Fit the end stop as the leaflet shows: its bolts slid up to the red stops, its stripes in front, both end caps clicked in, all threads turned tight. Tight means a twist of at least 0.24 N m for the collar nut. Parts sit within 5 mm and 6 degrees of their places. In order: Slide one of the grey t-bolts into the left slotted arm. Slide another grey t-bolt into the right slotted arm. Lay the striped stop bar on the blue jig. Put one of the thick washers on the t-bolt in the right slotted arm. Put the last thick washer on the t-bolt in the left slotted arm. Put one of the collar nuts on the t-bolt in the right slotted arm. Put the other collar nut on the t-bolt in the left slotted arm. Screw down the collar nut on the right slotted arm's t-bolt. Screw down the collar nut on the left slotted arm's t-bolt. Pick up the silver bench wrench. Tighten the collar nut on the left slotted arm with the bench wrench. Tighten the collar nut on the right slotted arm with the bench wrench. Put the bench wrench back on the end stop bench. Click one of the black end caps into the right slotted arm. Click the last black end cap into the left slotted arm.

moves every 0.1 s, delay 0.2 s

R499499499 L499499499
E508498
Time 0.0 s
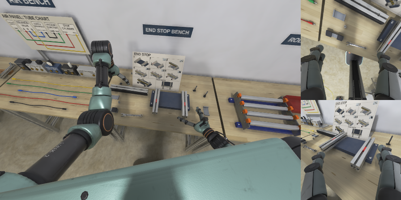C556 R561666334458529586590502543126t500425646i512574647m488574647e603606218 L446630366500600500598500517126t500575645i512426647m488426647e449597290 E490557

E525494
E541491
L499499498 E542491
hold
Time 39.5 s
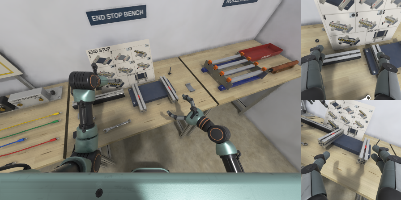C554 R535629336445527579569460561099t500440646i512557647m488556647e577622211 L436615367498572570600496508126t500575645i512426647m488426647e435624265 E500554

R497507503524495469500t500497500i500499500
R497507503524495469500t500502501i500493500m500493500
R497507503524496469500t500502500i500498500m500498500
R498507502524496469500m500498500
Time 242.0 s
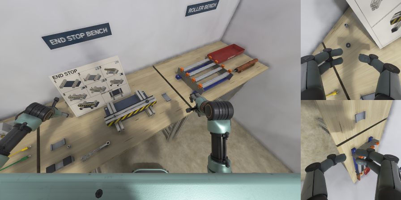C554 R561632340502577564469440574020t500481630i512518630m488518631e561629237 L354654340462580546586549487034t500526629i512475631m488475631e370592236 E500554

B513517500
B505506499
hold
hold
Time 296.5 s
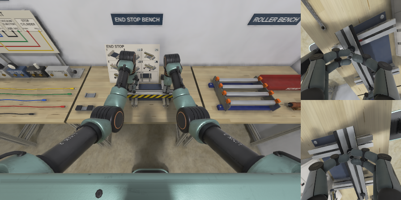C554 R525646377500600500481500402002t500488629i512508631m488507631e538596298 L471642376500600500547500588002t500511629i512491630m488494630e459596298 E500554

L500504499
L500504499501500500500
L500503499
L500502499
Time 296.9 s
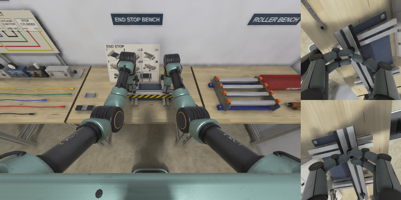C554 R525646377500600500481500402002t500488629i512508631m488507631e538596298 L471644377500600500547500588002t500511629i512491630m488494630e458596298 E500554

L500501499
hold
L500501498
hold
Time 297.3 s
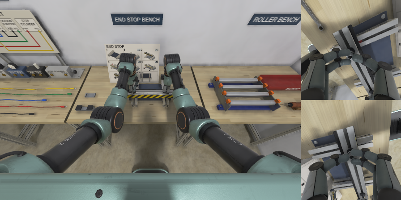C554 R525646377500600500481500402002t500488629i512508631m488507631e538596298 L471645377500600501547499588002t500511629i512491630m488494630e458596298 E500554

L500501498
hold
L500501499
L499501499
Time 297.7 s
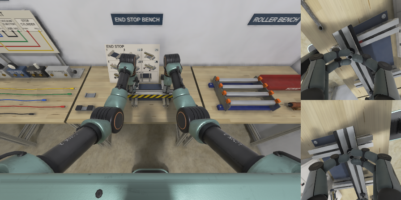C554 R525646377500600500481500402002t500488629i512508631m488507631e538596298 L471646377500600501547499588002t500511629i512491630m488494630e458597298 E500554

L499501499
L500502498
L500503498
L500504498
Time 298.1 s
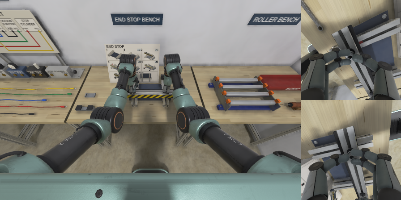C554 R525646377500600500481500402002t500488629i512508631m488507631e538596298 L471647377500600501547500588002t500511629i512491630m488494630e458597298 E500554

L500504499
L500499498
hold
Lt500495497i500504498m500503499
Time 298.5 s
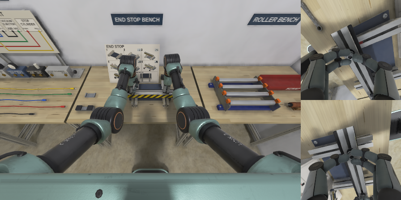C554 R525646377500600500481500402002t500488629i512508631m488507631e538596298 L471648377500600501547499588002t500512629i512491630m488494630e458597298 E500554

hold
hold
hold
L500499499
